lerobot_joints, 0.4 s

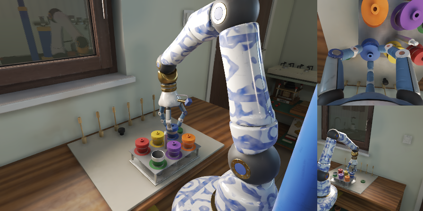R joints 3 13 -8 113 -1 61 -76, 414 -76 118, -13 -2 -99, 40 91 -7, 43, tips 0 -29 145, 25 15 145, -26 16 146. Torso joints 430. Base. Camera -76 410 522, 69 -59 -42, -65 -76 0
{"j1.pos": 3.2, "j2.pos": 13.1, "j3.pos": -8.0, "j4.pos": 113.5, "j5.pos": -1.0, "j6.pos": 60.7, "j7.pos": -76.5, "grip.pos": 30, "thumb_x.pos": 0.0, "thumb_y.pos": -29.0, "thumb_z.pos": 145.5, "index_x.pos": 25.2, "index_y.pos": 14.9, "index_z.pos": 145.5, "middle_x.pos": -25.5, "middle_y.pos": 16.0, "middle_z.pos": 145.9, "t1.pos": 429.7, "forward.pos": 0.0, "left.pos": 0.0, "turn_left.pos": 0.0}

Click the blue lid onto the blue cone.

{"j1.pos": 3.9, "j2.pos": 8.9, "j3.pos": -8.0, "j4.pos": 119.3, "j5.pos": 0.3, "j6.pos": 52.2, "j7.pos": -78.0, "grip.pos": 20, "thumb_x.pos": 0.0, "thumb_y.pos": -5.2, "thumb_z.pos": 134.6, "index_x.pos": -5.1, "index_y.pos": -2.0, "index_z.pos": 128.4, "middle_x.pos": 7.1, "middle_y.pos": -1.5, "middle_z.pos": 126.9, "t1.pos": 429.7, "forward.pos": 0.0, "left.pos": 0.0, "turn_left.pos": 0.0}
